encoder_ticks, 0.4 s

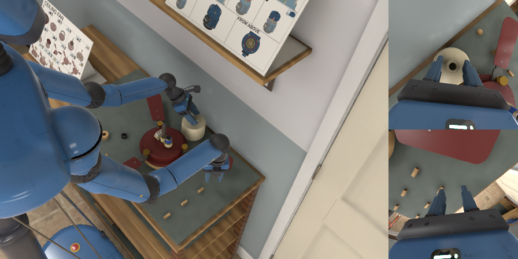R joints 3 24 71 0 -94 125, 580 -240 887, 0 0 -100, 79 -62 0, 38. L joints -10 38 43 26 -58 131, 716 25 912, 36 -43 -83, -76 -64 0, 49. Torso joints 775. Base. Camera -131 -797 2284, 45 44 -78, 75 -66 6
2079,2319,2853,2047,976,3474,38,1938,2486,2543,2339,1393,3534,49,775,0,0,2048

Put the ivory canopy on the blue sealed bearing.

2079,2318,2853,2047,976,3474,38,1938,2485,2546,2338,1391,3536,1,776,0,0,2048
